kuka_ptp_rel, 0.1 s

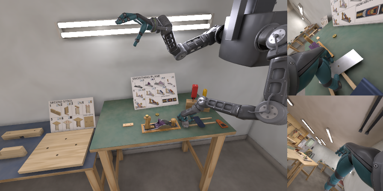R joints 67 -2 -43 78 1 -45 37, 720 127 651, 75 34 -57, 52 24 82, 96, tips 15 -12 123, 21 106 124, 4 106 125, -13 107 122. L joints 17 32 -76 102 -10 -57 68, 350 38 8, 0 0 -100, -95 30 0, 28, tips 16 -17 107, 16 -77 107, 6 -44 72, -10 -40 63. Torso joints 600. Base. Camera 721 790 680, -7 -88 -47, -99 11 -5

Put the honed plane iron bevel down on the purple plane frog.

L: GRIP(12.8)
L: SET_middle({middle_x 0.0, middle_y 0.0, middle_z -1.2})
L: SET_ring({ring_x 0.0, ring_y 0.0, ring_z -1.2})
